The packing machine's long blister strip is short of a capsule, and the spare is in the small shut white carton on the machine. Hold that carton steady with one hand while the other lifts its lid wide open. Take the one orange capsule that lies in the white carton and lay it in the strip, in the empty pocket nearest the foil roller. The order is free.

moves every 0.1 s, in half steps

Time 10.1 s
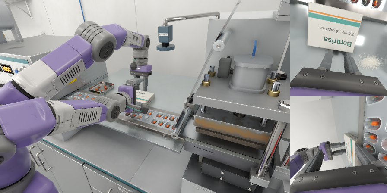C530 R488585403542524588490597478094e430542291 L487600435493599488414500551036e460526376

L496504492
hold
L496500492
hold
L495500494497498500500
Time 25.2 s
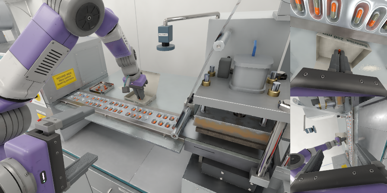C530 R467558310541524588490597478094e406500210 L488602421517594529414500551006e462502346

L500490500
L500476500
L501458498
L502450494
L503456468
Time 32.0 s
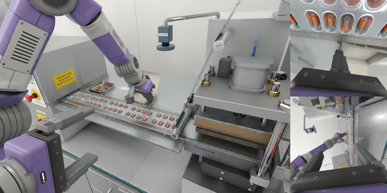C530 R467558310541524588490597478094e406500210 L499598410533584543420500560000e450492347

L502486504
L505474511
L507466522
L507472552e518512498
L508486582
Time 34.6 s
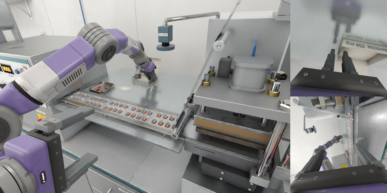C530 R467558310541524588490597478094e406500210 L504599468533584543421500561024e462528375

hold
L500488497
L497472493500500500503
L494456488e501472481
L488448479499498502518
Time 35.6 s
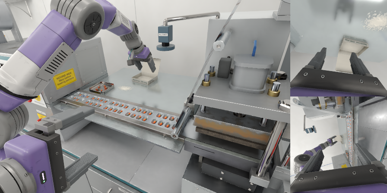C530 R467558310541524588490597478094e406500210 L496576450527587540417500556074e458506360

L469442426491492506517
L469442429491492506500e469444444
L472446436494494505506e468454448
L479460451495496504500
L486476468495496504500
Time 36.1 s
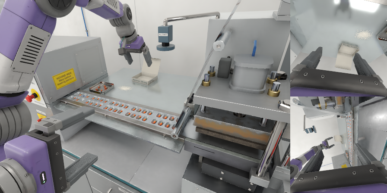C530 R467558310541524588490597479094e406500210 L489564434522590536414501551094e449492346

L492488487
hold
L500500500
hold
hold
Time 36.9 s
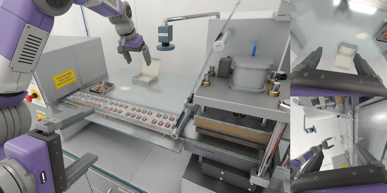C530 R467558310541524588490597478094e406500210 L489563433521591536414500551094e448491345

done
